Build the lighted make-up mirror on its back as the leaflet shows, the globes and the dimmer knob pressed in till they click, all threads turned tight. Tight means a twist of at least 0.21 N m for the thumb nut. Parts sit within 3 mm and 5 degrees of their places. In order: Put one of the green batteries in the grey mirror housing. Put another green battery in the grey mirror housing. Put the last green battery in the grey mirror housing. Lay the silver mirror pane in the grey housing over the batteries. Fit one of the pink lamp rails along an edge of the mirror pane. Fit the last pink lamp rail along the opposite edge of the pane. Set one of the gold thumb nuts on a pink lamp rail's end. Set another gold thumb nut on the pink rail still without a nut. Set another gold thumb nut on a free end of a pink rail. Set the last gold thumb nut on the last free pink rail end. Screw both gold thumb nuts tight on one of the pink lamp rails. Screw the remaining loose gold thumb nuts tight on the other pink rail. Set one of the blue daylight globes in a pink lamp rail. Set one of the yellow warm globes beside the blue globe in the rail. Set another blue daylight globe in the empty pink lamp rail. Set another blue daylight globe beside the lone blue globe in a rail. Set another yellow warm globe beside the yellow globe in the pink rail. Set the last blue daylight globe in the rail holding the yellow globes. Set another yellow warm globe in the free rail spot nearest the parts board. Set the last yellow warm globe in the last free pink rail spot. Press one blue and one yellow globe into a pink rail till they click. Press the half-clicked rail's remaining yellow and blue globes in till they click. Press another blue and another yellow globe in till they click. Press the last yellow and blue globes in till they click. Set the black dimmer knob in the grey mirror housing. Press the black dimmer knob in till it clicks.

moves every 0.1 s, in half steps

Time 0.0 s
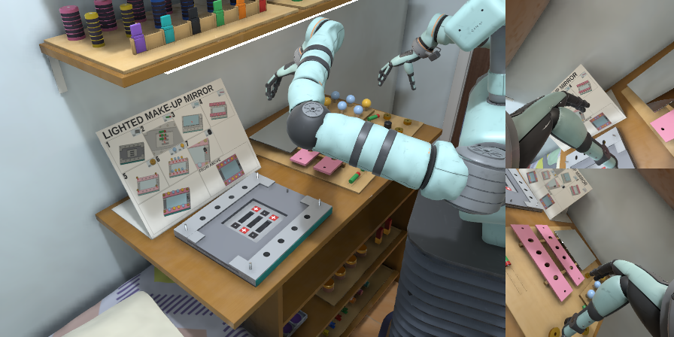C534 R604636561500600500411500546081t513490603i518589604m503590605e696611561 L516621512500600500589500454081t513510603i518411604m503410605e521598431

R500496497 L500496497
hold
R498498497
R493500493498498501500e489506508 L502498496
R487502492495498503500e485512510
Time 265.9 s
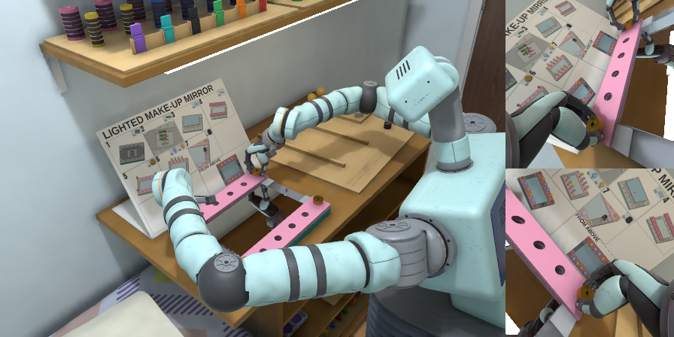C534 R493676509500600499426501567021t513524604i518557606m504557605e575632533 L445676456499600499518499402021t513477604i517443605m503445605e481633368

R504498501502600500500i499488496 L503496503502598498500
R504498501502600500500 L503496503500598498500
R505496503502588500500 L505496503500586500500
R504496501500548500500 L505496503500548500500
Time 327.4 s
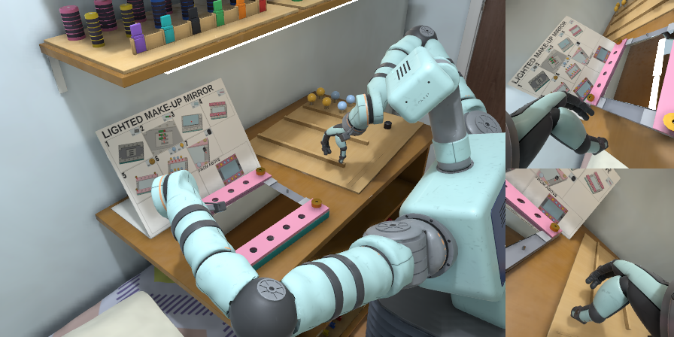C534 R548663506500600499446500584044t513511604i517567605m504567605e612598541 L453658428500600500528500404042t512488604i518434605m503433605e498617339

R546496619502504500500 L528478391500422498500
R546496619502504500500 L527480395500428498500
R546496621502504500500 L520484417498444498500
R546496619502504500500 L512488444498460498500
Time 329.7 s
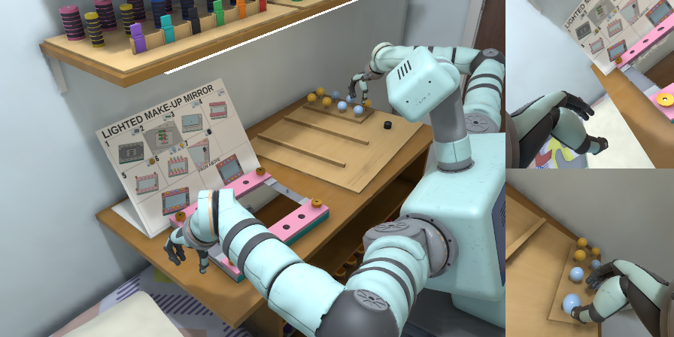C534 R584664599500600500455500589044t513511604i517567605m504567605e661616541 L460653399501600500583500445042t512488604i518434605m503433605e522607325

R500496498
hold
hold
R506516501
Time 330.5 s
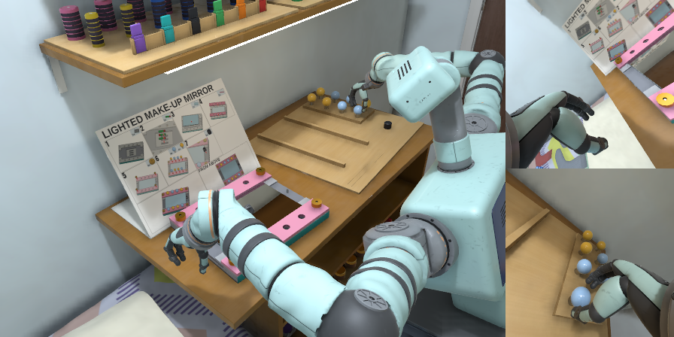C534 R585673599500600499455500589044t513511604i517567605m504567605e660617542 L460653399501600500583500445042t512488604i518434605m503433605e522607325

R502504498
hold
hold
Rt500506500i500494500m500495500
Rt500512500i500489500m500489500
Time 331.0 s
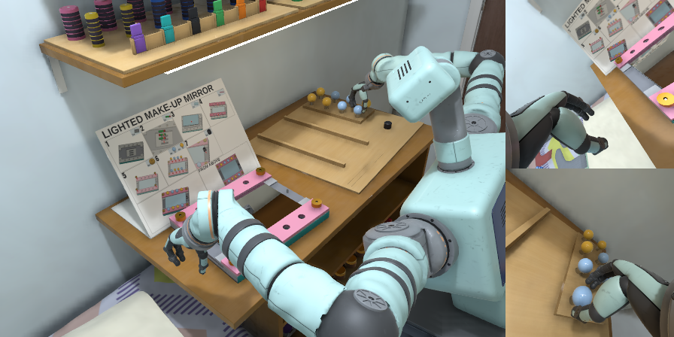C534 R585673599500600500455500589039t513513605i517565605m504565605e661617542 L460654399501600500583500445042t512488604i518434605m503433605e522607325

Rt500512500i500488500m500488500
Rt500503500i500499500m500499500
Rt501506498i500497499m500499499
Rt501512496i500494498m500499498
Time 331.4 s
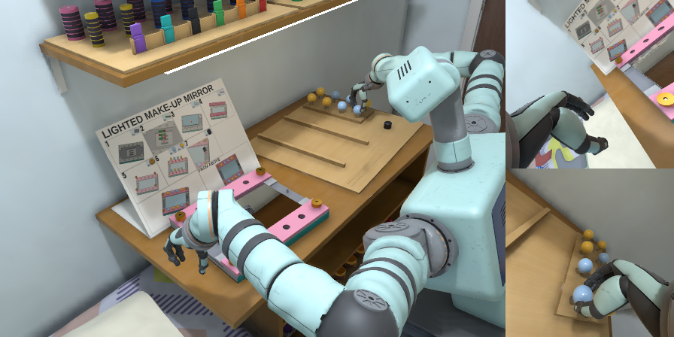C534 R585673599500600500455500589026t513521604i517559605m504559605e661617542 L459654399501600500583500445042t512488604i518434605m503433605e522607325

R502494498t501512497i500492498m500496499
R502490498t501511497i500491498m500496499
R502480500
R502464500m500496499
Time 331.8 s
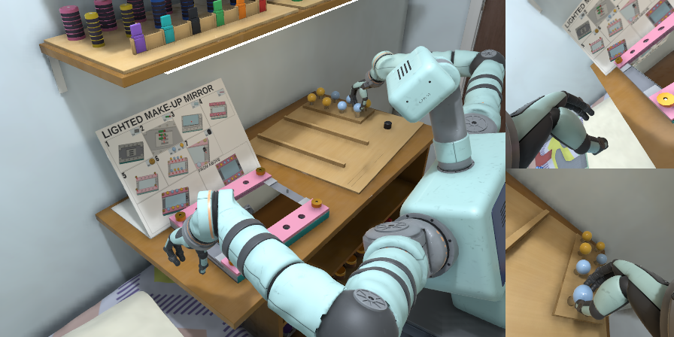C534 R585670599500600499455500589024t513522604i518558605m504559605e661617542 L459654399501600500583499445042t512488604i518434605m503433605e522607325

R494450483
R482442457500502500500
R469454427500506500500
R459476401500506500500
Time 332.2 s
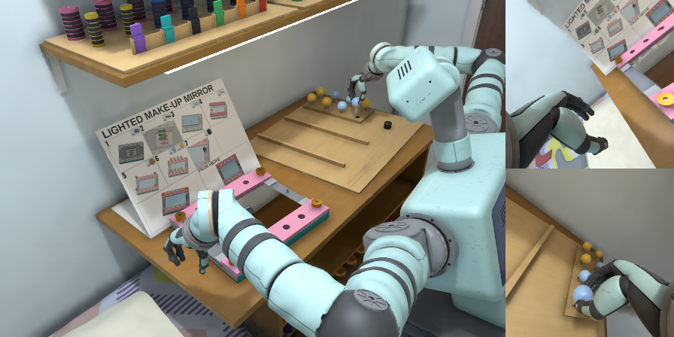C534 R580661587500600500458500591024t513522604i518558605m504558605e661616541 L460654399501600500584500445042t512488604i518434605m503433605e522607325

R452488388500506500500
R449492382
R449494382
R451496382
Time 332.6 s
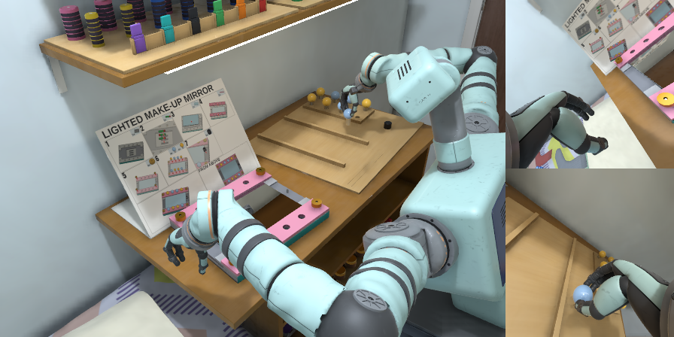C534 R568659562500600501460499592024t513522604i518558605m504558605e655615544 L459654399501600500584499445042t512488604i518434605m503433605e522607325

R451496382498498498500e424480517
R449494382498494498500
R451492382498492500500
R451494384498492500500
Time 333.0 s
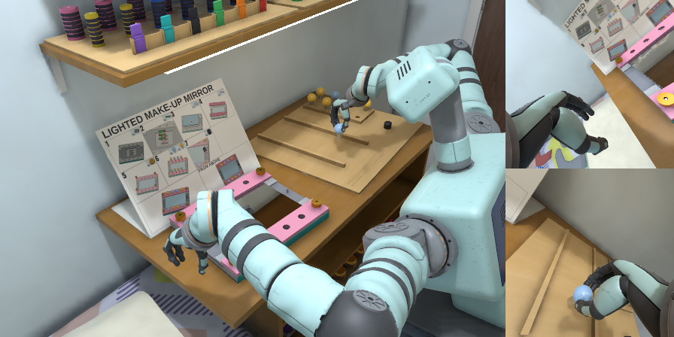C534 R556659537500600500456500590024t513522604i518558605m504558605e638610547 L459654399501600500584499445042t512488604i518434605m503433605e522607325

R451494384500488500500
R451494384498486500500
R451494384498484500500
R453494384498482500500
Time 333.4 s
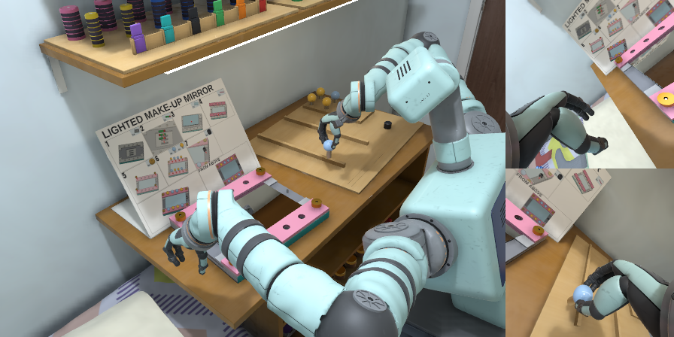C534 R544658511500600501446499584024t513522604i518558605m504558605e613602543 L459654399501600500584499445042t512488604i518434605m503433605e522607325

R453494384498480500500
R451492386498478500500 L504496499
R451492386498474500500
R451494384498472500500
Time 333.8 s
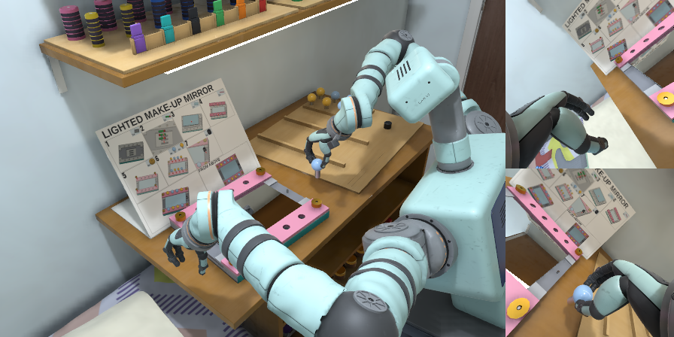C534 R532657486501600501432500574024t513522604i518558605m504558605e591596531 L459654399501600500584499445042t512488604i518434605m503433605e522607325

R451494386498470500500
R451494386498468500500
R459506403496472501500e435528447
R473528434497480503500e449544473
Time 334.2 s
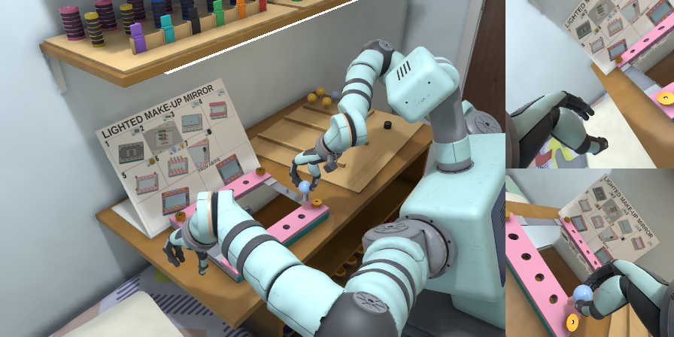C534 R522658463501600501419500558024t513522604i518558605m504558605e574597516 L459654398501600500584500445042t512488604i518434605m503433605e522607325

R484536465497488503500
R495532487498494500500
R502520498
R502508502
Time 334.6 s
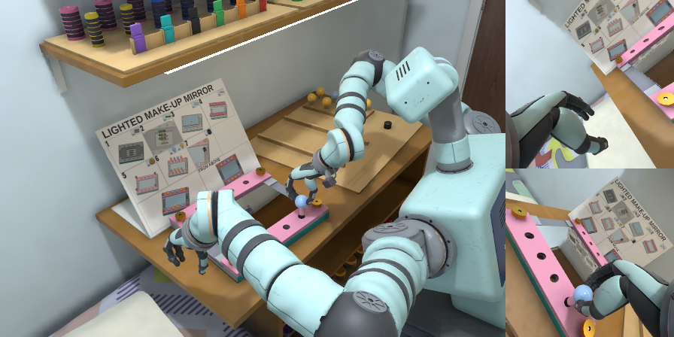C534 R520665460501600500416501555024t513522604i518558605m504558605e569603514 L459654399501600500583500445042t512488604i518434605m503433605e522607325

hold
hold
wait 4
R504496501
hold
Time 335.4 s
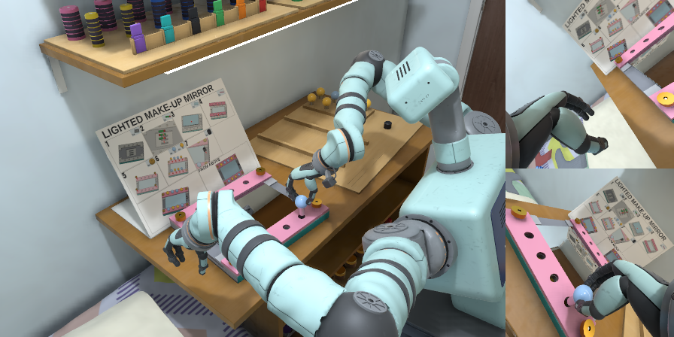C534 R520665460501600500416501555024t513522604i518558605m504558605e569603514 L459654399501600500583499445042t512488604i518434605m503433605e522607325

R504498501t500511498i499491498m500496499
hold
hold
R502510500
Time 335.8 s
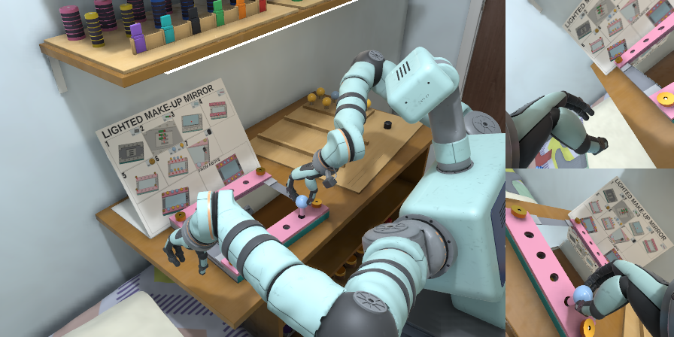C534 R520665460501600500416500555024t512521604i517558605m504558605e569603514 L459654399501600500583500445042t512488604i518434605m503433605e522607325

R502522500
R504526499
R506524499
R506514499
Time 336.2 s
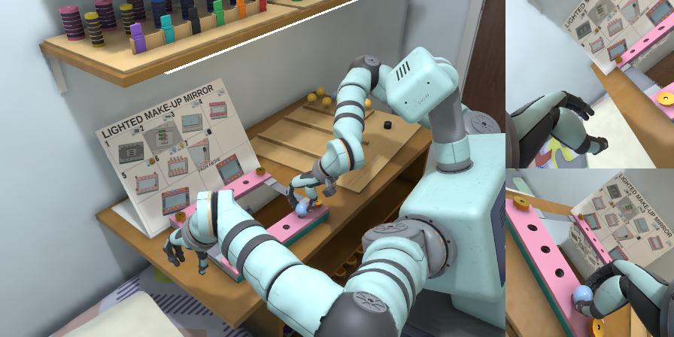C534 R521671460501600500416500555024t512521604i517558605m504558605e567606514 L459654399501600500583499445042t512488604i518434605m503433605e522607325

hold
R504498499
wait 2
Rt501506499i500496499m500498499
Rt500501500i500499500m500499500
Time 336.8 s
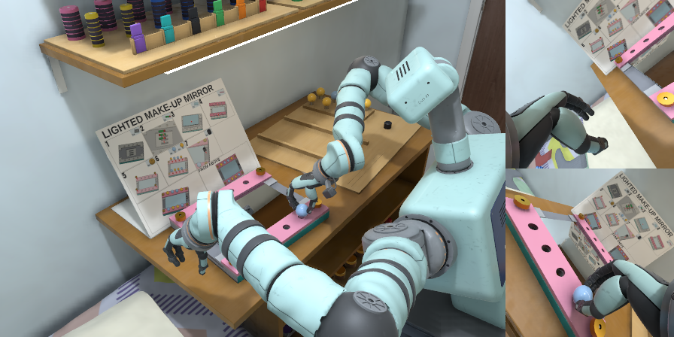C534 R521672460500600500416500555024t512521604i517558605m504558605e567607514 L459654399501600500584499445042t512488604i518434605m503433605e522607325

Rt500499500i500501500m500501500
Rt500498500i500502500m500502500
Rt500498500i500502500m500503500
Rt500497500i500503500m500503500
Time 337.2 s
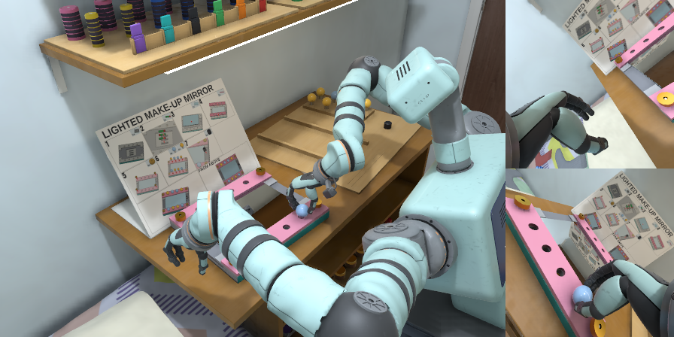C534 R521672460501600500416500555028t512519605i517560605m503560605e567607514 L459654399501600500583500445042t512488604i518434605m503433605e522607325

Rt500492500i500508500m500508500
Ri500508500
Rt501494500i500505500
hold
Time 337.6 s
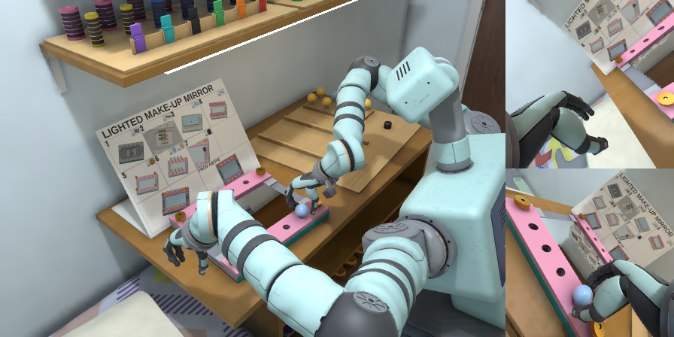C534 R521672460501600500416501555043t512512605i517567605m503567605e567607514 L459654399501600500583499445042t512488604i518434605m503433605e522607325

hold
hold
R504486499
R504464499500500502500
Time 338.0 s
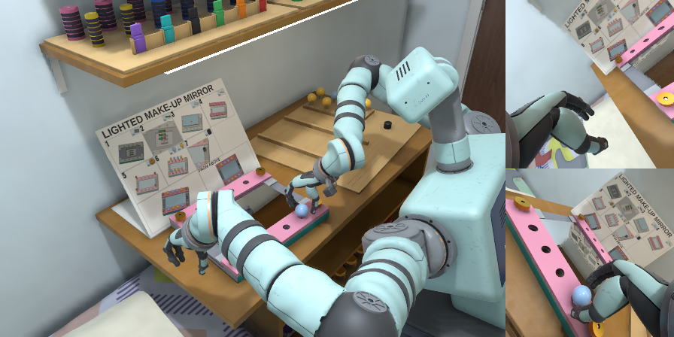C534 R521670460500600500416500555044t513511605i517567605m503568605e567606514 L459654399501600500583499445042t512488604i518434605m503433605e522607325

R509454521500494502500
R521460557500486502500
R535474589498478500500e569532603
R541488610500474500500e591558619
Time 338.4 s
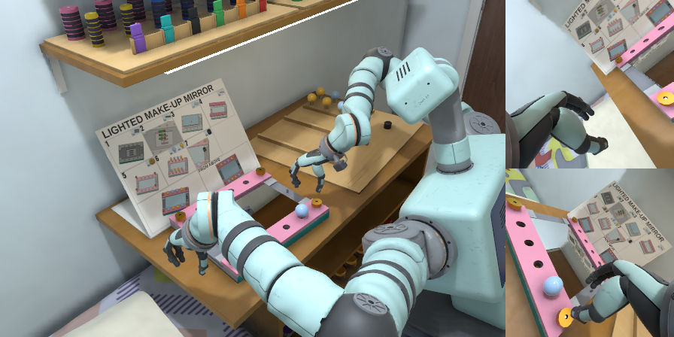C534 R526663474499600499410500543044t513511605i517567605m503568605e578606528 L459654399501600500583500445042t512488604i518434605m503433605e522607325

R546496619500474500500e614562614
R549496618500474500500
R552496613502476500500
R552496613502478500500
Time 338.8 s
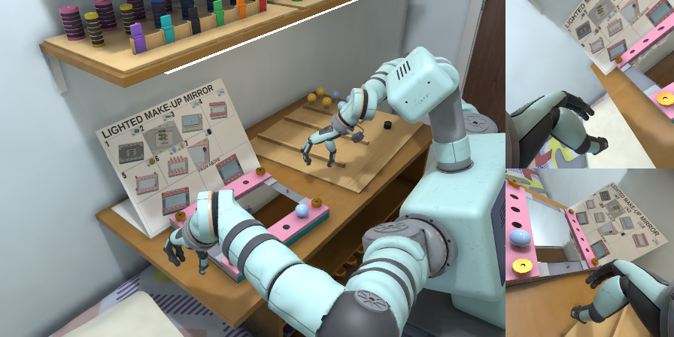C534 R537662500499600499403499525044t513511605i517567605m503568605e608618548 L460654399501600500583500445042t512488604i518434605m503433605e522607325

R553498615502480498500
R553498617502482498500
R555496615502482500500
R557496614502484500500
